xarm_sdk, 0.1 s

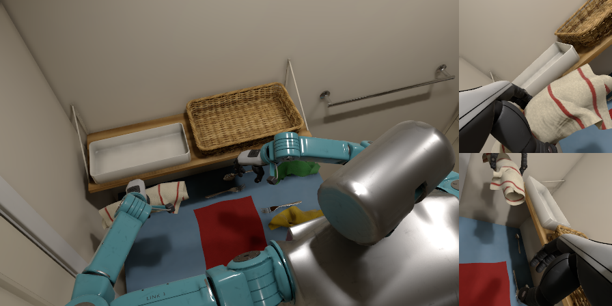R 411 102 462, 0 0 -100, 75 66 0, 40, tips 15 19 124, 21 75 125, 4 74 125. L 416 436 484, 14 1 -99, -99 -5 -14, 67, tips 15 -5 124, 21 -88 125, 4 -87 125. Base. Camera -168 330 1386, 59 -17 -79, -32 -95 -3
right.set_servo_cartesian([411.4, 101.6, 462.3, 180.0, 0.1, 131.2])
right.set_gripper_position(355)
right.move_thumb(15.4, 19.3, 124.1)
right.move_index(21.3, 74.6, 125.4)
right.move_middle(3.9, 74.2, 125.3)
left.set_servo_cartesian([415.6, 436.3, 484.0, -171.9, 0.1, -87.3])
left.set_gripper_position(596)
left.move_thumb(14.8, -5.4, 124.2)
left.move_index(21.0, -88.1, 125.4)
left.move_middle(3.8, -87.3, 125.4)
base.move(0.0, 0.0, 0.0)

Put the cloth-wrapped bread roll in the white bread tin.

right.set_servo_cartesian([411.3, 101.6, 462.6, 180.0, 0.1, 131.2])
right.move_thumb(15.5, 19.2, 124.1)
right.move_index(21.2, 74.7, 125.4)
right.move_middle(3.9, 74.6, 125.3)
left.set_servo_cartesian([422.5, 433.9, 502.3, -172.0, 0.1, -87.6])
left.set_gripper_position(468)
left.move_thumb(15.3, -15.2, 124.2)
left.move_index(20.9, -82.2, 125.5)
left.move_middle(3.8, -83.5, 125.1)
base.move(0.2, 0.0, 0.0)
